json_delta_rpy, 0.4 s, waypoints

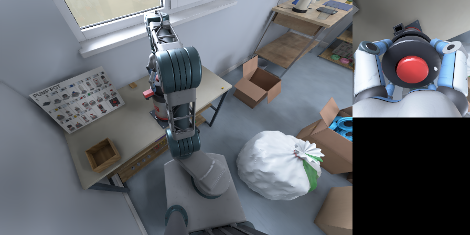R 548 153 325, 0 0 -100, -65 -76 0, 124, tips 0 -71 158, 72 0 158, 0 72 158, -71 0 158. Base. Camera 9 154 787, 53 -8 -84, -14 -99 0

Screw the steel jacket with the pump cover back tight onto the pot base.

{"arm": {"position": {"x": 0.1, "y": -0.9, "z": -1.3}, "rotation": {"roll": -0.3, "pitch": 0.0, "yaw": 0.0}, "thumb": {"thumb_x": 0.0, "thumb_y": -2.2, "thumb_z": 0.0}, "index": {"index_x": 2.1, "index_y": 0.0, "index_z": 0.0}, "middle": {"middle_x": 0.0, "middle_y": 2.1, "middle_z": 0.0}, "ring": {"ring_x": -2.1, "ring_y": 0.0, "ring_z": -0.1}}, "base": {"forward": -0.1, "left": 0.0, "turn_left": 0.0}}
